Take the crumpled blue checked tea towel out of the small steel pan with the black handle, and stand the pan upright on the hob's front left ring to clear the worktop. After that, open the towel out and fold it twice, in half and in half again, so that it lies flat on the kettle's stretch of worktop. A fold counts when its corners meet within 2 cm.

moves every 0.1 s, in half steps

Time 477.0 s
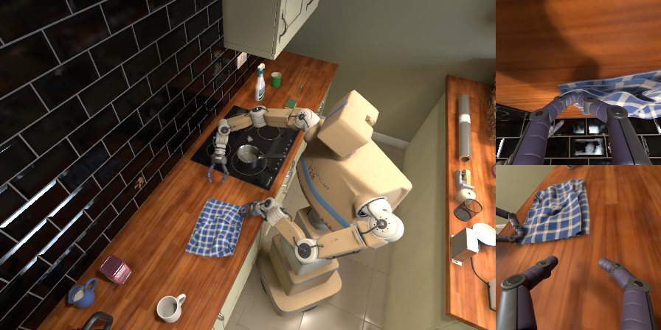C550 R468801470489557418407524528059t500462646i500538647e526734527 L502809428439572533453500412000t500503645i500494646e569752350

R515502520489502507500
hold
hold
hold
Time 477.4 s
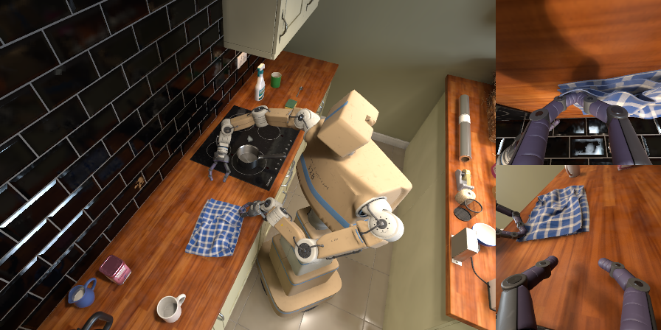C550 R469801473487552416407522528059t500462646i500538647e529735529 L502809428439572533453500412000t500503645i500494646e569752350

hold
hold
R503496496
hold
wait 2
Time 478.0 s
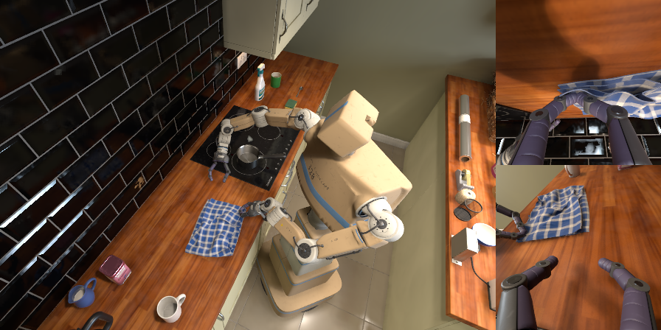C550 R469801472487552416407522528059t500462646i500538647e528735529 L502809428439572533453500412000t500503645i500494646e569752350

R500492480510498499500t500512500i500488500
R495486462520498500500
R494480450526498501500t500512500i500488500
R494478448528496501500t500504499i500494499
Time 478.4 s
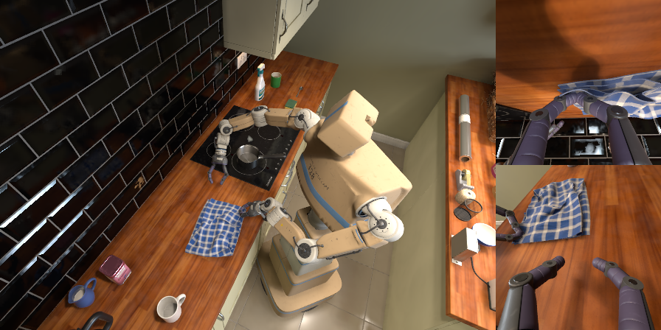C550 R468800466488562422406519529038t500473646i500527647e527734528 L502809428439572533453500412000t500503645i500494646e569752350

R492482449528496499500t500512496i500482494
R492486449526496499500t500505499i500493498
R492490453520498502500t500510497i500486495
R495494456512498501500t500496502i500507503
